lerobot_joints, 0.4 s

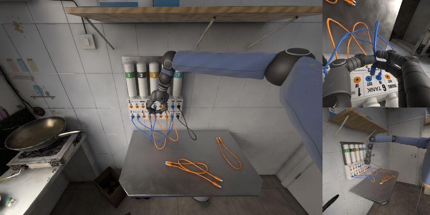R joints 106 16 -97 91 -69 15 64, 805 140 331, 6 30 -95, -28 92 27, 0, tips 0 -14 159, 15 7 161, -15 8 161. Torso joints 713. Base. Head 7 31. Camera 147 7 772, 85 11 -52, 13 -99 0
{"j1.pos": 105.7, "j2.pos": 16.2, "j3.pos": -96.8, "j4.pos": 91.4, "j5.pos": -69.2, "j6.pos": 15.2, "j7.pos": 63.6, "grip.pos": 0, "thumb_x.pos": 0.0, "thumb_y.pos": -14.1, "thumb_z.pos": 159.2, "index_x.pos": 15.2, "index_y.pos": 7.3, "index_z.pos": 160.5, "middle_x.pos": -15.2, "middle_y.pos": 7.9, "middle_z.pos": 160.9, "t1.pos": 712.8, "forward.pos": 0.0, "left.pos": 0.0, "turn_left.pos": 0.0, "pan.pos": 7.5, "tilt.pos": 30.8}

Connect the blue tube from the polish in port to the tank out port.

{"j1.pos": 104.3, "j2.pos": 13.5, "j3.pos": -98.9, "j4.pos": 84.6, "j5.pos": -67.6, "j6.pos": 15.0, "j7.pos": 63.1, "grip.pos": 0, "thumb_x.pos": 0.0, "thumb_y.pos": -9.5, "thumb_z.pos": 157.0, "index_x.pos": 15.2, "index_y.pos": 4.2, "index_z.pos": 158.4, "middle_x.pos": -15.2, "middle_y.pos": 3.8, "middle_z.pos": 158.8, "t1.pos": 713.1, "forward.pos": 0.2, "left.pos": 0.0, "turn_left.pos": 0.0, "pan.pos": 7.4, "tilt.pos": 30.8}
